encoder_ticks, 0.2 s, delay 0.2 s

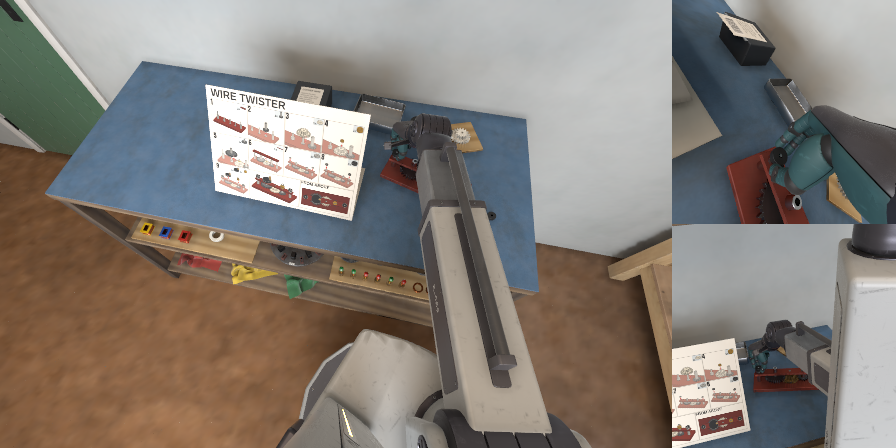R joints -33 82 114 8 -46 -13, 615 407 921, 0 0 -100, 74 68 0, 21, tips 14 29 122, 23 66 123, 6 64 123, -9 31 78, -18 32 70. Torso joints 703. Base. Head 34 63. Camera 6 208 1663, 37 26 -89, 57 -82 0
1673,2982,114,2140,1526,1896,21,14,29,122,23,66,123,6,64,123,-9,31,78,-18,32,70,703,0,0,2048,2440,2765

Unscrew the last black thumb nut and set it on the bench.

1726,2987,150,2391,1380,1403,4,16,45,117,23,59,122,6,59,121,-8,30,72,-16,31,64,703,0,0,2048,2440,2765
